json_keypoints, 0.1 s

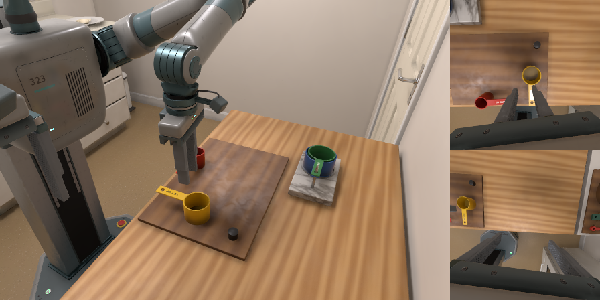R 467 -333 255, 0 0 -100, 0 -100 0, 128. L 508 1 120, 1 1 -100, 22 -98 -1, 38. Camera 841 -433 568, -39 72 -58, 88 48 1
{"right": {"points": [466.8, -332.8, 374.9, 466.9, -258.7, 255.0, 466.8, -406.7, 254.8]}, "left": {"points": [506.8, -0.5, 240.0, 514.2, -27.6, 119.8, 501.7, 28.9, 120.2]}}

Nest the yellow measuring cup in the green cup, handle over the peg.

{"right": {"points": [466.9, -332.6, 375.1, 467.1, -258.5, 255.2, 467.0, -406.5, 255.0]}, "left": {"points": [480.7, -24.8, 215.2, 483.7, -52.9, 95.0, 478.2, 4.7, 95.3]}}
